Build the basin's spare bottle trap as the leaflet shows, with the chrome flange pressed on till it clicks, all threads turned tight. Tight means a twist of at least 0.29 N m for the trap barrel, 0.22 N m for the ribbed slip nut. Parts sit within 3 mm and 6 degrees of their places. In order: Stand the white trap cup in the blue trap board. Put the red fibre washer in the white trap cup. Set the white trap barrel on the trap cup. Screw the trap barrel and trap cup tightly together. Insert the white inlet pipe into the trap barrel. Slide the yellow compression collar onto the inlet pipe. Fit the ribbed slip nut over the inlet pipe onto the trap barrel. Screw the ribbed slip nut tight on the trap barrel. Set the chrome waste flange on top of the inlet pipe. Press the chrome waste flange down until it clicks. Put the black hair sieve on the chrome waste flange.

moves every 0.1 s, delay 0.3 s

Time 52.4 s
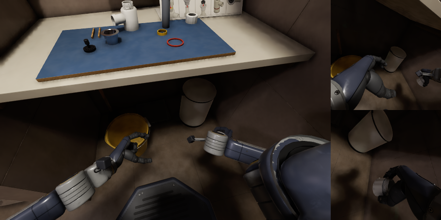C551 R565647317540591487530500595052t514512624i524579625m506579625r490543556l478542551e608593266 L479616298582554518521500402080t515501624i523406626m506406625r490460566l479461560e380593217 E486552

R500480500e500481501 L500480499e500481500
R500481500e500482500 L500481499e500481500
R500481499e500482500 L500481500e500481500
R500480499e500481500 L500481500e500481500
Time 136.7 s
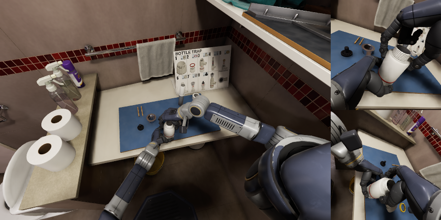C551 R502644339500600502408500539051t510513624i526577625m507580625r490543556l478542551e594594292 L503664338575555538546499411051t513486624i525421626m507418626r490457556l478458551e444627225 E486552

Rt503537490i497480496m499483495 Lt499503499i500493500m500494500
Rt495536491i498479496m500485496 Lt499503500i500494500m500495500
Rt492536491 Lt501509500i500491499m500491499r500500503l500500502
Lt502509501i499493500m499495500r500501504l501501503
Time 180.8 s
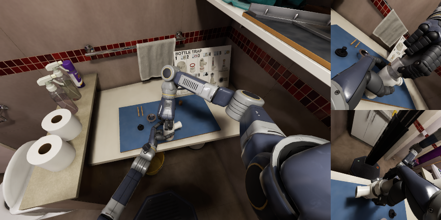C551 R502633338497600502489501401045t515514624i524574625m506573625r490543556l478542551e564581321 L501650339587514547548500412051t515490624i524425625m506424625r490457556l478458551e443627222 E486552

R499501499501523500500t501536491i498483496m500484495
R499501499501542500500t502537490m499483494e530517481
R499501499500550500500m499482494
R499501500500553500500i498482496
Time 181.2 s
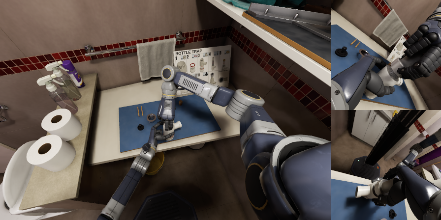C551 R502633338496600502487502401045t515514624i524574625m507574625r490543556l478542551e564582321 L501650339587514547548500412051t515490624i524424625m506424625r490457556l478458551e443627222 E486552

R498501500501553500500e532522465
R498501500501553500500t504537490
R499501500500553501500
R499501500500553501500e515521466
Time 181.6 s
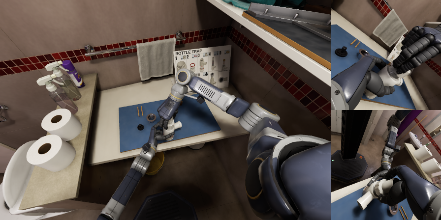C551 R501633338499600504426502433044t514514624i524573625m507574625r490543556l478542551e578590310 L501650339587514547548500412051t515490624i524425625m506424625r490457556l478458551e442627222 E486552

R499501500501553500500
R499501500501553500500
R499501500500553500500
R499501500500553500500t506537489
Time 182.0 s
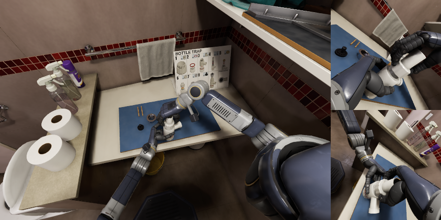C551 R501634339502600504400502506044t513514624i524573625m507574625r490543556l478542551e587599295 L501650339587514547548500412051t515490624i524425625m506424625r490457556l478458551e442627222 E486552

R499501500500553500500
R499501500500553500500
R500501499500553499500
R500501499500550499500e460505516
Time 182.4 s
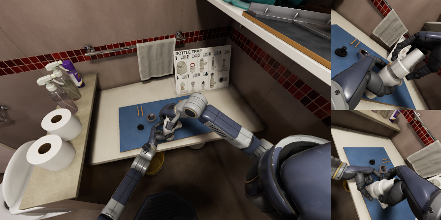C551 R501634339504600501434502575044t513514624i524573625m507574625r490543556l478542551e582609286 L501650339587514547548500412051t515490624i524425625m506424625r490457556l478458551e442627222 E486552

R499501498501535500500
R499501498501518500500t507537490i497482495
R500501498500511500500
R500501498499510500500
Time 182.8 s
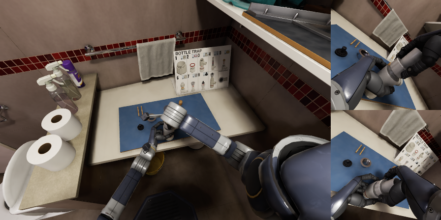C551 R501634339504600498506502600044t514515624i524573625m507574625r490543556l478542551e565616290 L502650339587514547548500412051t515490624i524425625m506424625r490457556l478458551e443627222 E486552

R500501498499509501500
R499501499500509501500
R499501498500509500500
R499500498500509500500 Lt501462491m500518494
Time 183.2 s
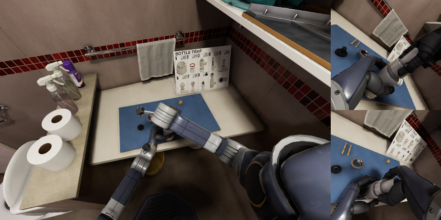C551 R501634339504600498527501596044t515515624i524574625m507574625r490543556l478542551e559616292 L501650339587514547548500412051t515490624i524425625m506424625r490457556l478458551e442627222 E486552

R499500499500509501500e488504499
R498500499500509501500e482509490
R495497500501509502500e471515478
R499500499500509501500e466517468
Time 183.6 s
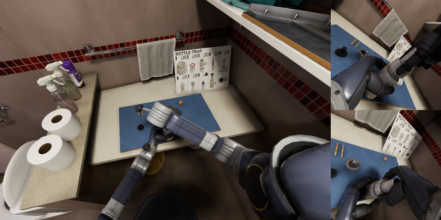C551 R502634339504600498539501592044t516515624i524574625m507574625r490543556l478542551e556616293 L501650339587514547548500412051t515490624i524425625m506424625r490457556l478458551e443627222 E486552

R502502497e479511476
R502502497500502500500e493504491
hold
hold
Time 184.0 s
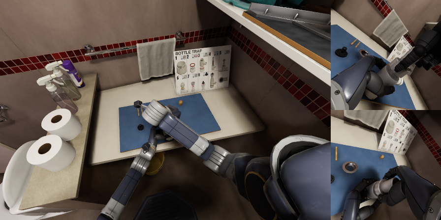C551 R501633340503600497551501586044t515515624i524574625m507574625r490543556l478542551e545621285 L501650340587514547548499412051t516490624i524424625m506424625r490457556l478458551e443627222 E486552

hold
hold
R499500498t503528494i498486497m499487496
R500500498t501510499i499495499m500495499
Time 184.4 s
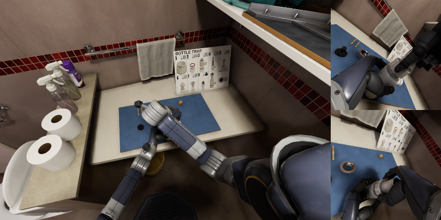C551 R501634339503600497552501586044t516515624i524574625m507574625r490543556l478542551e543622283 L501650339587514547548500412051t516490624i524424625m506424625r490457556l478458551e442627222 E486552

R500500498t500499500i500501500m500501500
R500500497499497501500t500498500i500502500m501502500
R499501497499479501500t500497500i500503500m500503500
R500502498500459501500t500496500i500503500m500503500
R500500498500450501500t500494500i500508500m500508500r500500503l501498502
R500498498501449501500t500497500r500499503l500499503
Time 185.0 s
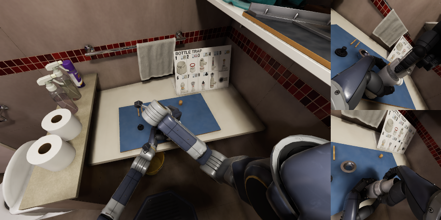C551 R501633339503600497550501587048t516513624i524576625m506576625r490543556l478542551e544622282 L502650339587514547548500412051t516490624i524425625m506424625r490457556l478458551e443627222 E486552

R500498499501449500500t500499500i500504500m500504500r500498507l501498506
R500499499501449500500t500501500r500499504
R501500500501448500500t500502500i500499500l500500502
R501500499500448500500r500500502l500500502e514494520
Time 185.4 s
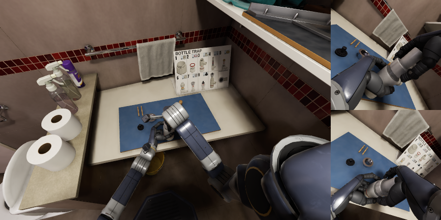C551 R501634339504600498482502598061t515508624i524584625m506584625r490542558l478540553e550626268 L502650339587514547548500412051t515490624i524425625m506424625r490457556l478458551e443627222 E486552

R500499499500448500500
R500499498500448501500r500500502l501499503
R501500498500448501500r500500502
R501500498500449500500
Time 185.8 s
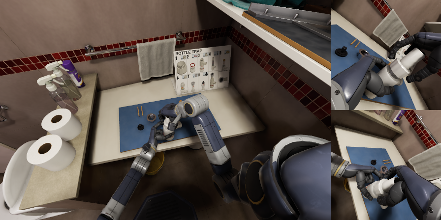C551 R501634339504600503417502556060t515509624i524584625m506584625r490541562l478540557e554625270 L502650339587514547548500412051t515490624i524425625m506424625r490457556l478458551e443627222 E486552

R500499498500449500500
R499499499500448500500r500499501e508468547
R499499499500448500500e513458551
R500499499500449500500e511449551
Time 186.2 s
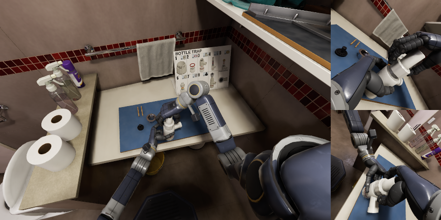C551 R501634339501600505402502481059t515510624i524584625m506584625r490541565l479539560e560618287 L501650339587514547548500412051t515490624i524425625m506424625r490457556l478458551e443627222 E486552

R501499499500449500500e501444547
R501499499500453500500e492447539
R500499499500471500500e491467523
hold
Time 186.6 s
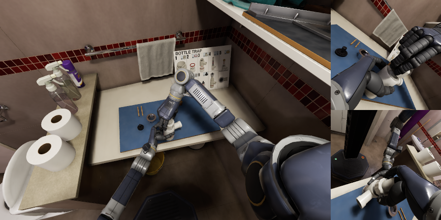C551 R501634338498600504446502416059t516510624i524584625m506584625r490540566l479539560e564600309 L502650339587514547548500412051t515490624i524425625m506424625r490457556l478458551e443627221 E486552

hold
hold
hold
R499500499
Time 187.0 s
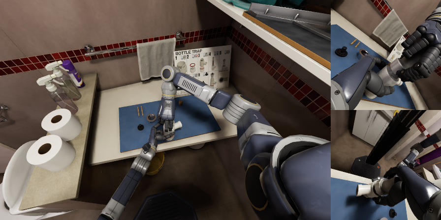C551 R502634339496600503489502401059t516510624i524584625m506584625r490540566l479539560e563585319 L502650339587514547548500412051t515490624i524425625m506424625r490457556l478458551e443627221 E486552

R499500499500500500500t499504500i500496500m500496500 Lt503462492m499519494
R500499498t499505500i500495500m500495500
Rt500505500i500495500m500495500e502495502
Rt500504500i500495500m500495500
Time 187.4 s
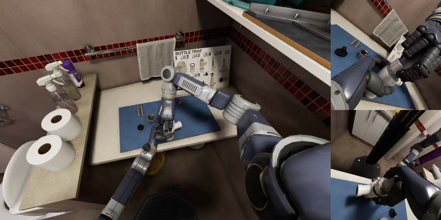C551 R501634339496600503488502401059t515510624i524584625m506584625r490540566l479539560e562586319 L502650339587514547548500412051t515490624i524425625m506424625r490457556l478458551e443627221 E486552

Rt500504500i500495500m500495500
R500499499t500499500i501500500m500495500
Rt500501500i500499500m500499500
Rt501514498i499493499m500495498r500501499l500501498
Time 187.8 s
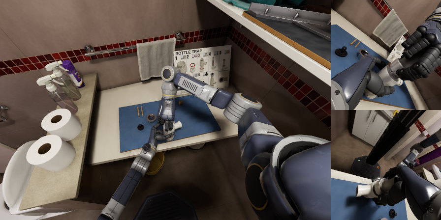C551 R502634338496600503489502401048t515514624i524578625m506578625r490540566l479539560e563585319 L502650339587514547548500412051t515490625i524425625m506424625r490457556l478458551e443627221 E486552

R500499499500504500500t502529494i498486498m500488497r500500497l501500497e503498500
R500500499500522500500t503536489i498482496m499483494l501500497e517503493
R500500498500541500500t504535490r500500497l501500497
R500500498500550500500t505536489i498480495m499481494r500500497e534521473
R499499498500551500500i498480496r500500497l500500498
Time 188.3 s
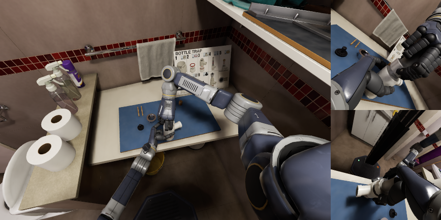C551 R502634338496600503486502401045t514516624i524576625m506576625r490540565l479539558e564584319 L502650339587514547548500412051t515490625i524425625m506424625r490457556l478458551e443627221 E486552

R499500498500551500500r500500497l500500498
R499500498500552500500
R499500498500552500500t504536489m501483495r500501497l500501498
R498500499500551500500
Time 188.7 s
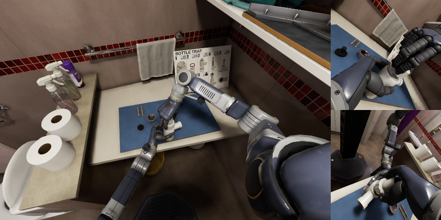C551 R502634338499600504425502433044t514517624i524576625m505575625r490540561l479539555e577592309 L501650339587514547548500412051t515490625i524425625m506424625r490457556l478458551e442627221 E486552

R498500499500551500500
R499500498500552499500r500501499l500501499
R499500498499552499500
R498500499500551500500
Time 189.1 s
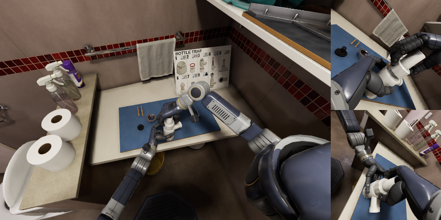C551 R502634339502600504400502507044t514517624i524576625m506575625r490541558l479540553e584604292 L501650339587514547548500412051t515490625i524425625m506424625r490457556l478458551e442627222 E486552

R498500499500551499500m499482494r499501499l500501499
R499500499499552499500
R500501499500552499500
R501501498500549498500e467501522
